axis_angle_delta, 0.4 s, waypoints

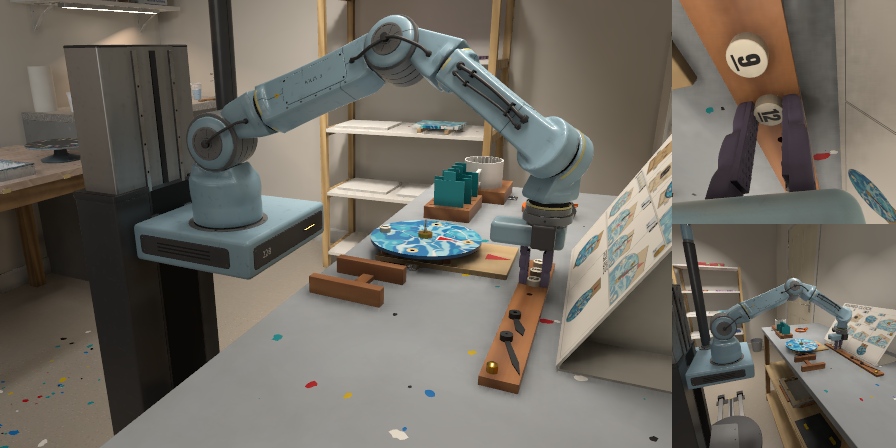R 705 -87 25, 0 0 -100, 100 -1 0, 19. Base. Camera 766 -926 364, -42 86 -30, 90 43 -1

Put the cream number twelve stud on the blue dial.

position: -1.6 1.3 2.8; gripper: 0.0
base: 0.0 0.0 0.0
